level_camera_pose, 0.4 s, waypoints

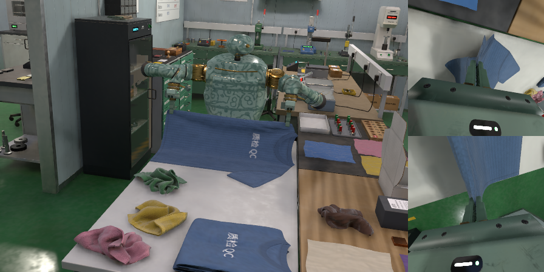R -145 615 2079, -5 96 -26, -19 -26 -94, 4. L 460 616 1954, -6 97 -25, -20 -26 -94, 4. Base. Camera 1599, 2 34 94, 100 -5 0
R464654770495596474481474406004 L615654738494597475480474406004 B500500500

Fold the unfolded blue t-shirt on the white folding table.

R463638768492593463482462409000 L615638737492593464481463409001
